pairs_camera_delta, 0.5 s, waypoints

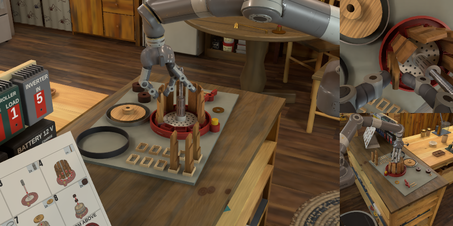R -32 -75 1547, 8 87 49, 95 -21 22, 16, tips 0 -21 175, 30 102 173, 0 18 178, -30 109 170. Base. Camera 806, 1 -89 -46

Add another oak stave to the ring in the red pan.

position x=+5 y=-70 z=-65 rotation rx=-0.1 ry=-12.4 rz=-6.6 grip=+1 thumb thumb_x=+0 thumb_y=+0 thumb_z=+0 index index_x=+0 index_y=+22 index_z=-15 middle middle_x=+0 middle_y=+1 middle_z=+0 ring ring_x=+0 ring_y=+16 ring_z=-13 | base forward=+0 left=+0 turn_left=+0.0
